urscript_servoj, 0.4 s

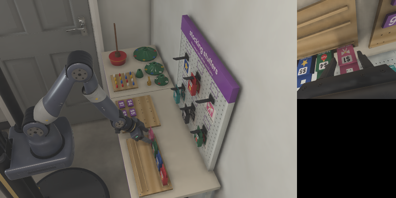R joints 7 45 111 -12 -15 8, 549 -46 59, 64 -2 -77, 3 100 0, 65. Torso joints 527. Base. Camera 336 -869 1177, 18 68 -71, 97 -26 0
servoj([0.1210, 0.7825, 1.9291, -0.2160, -0.2682, 0.1375])
rq_move(105)
set_torso([0.527])
set_base([0.000, 0.000, 0.0000])

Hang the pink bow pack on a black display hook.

servoj([0.1187, 0.8334, 1.8902, -0.2000, -0.2811, 0.1237])
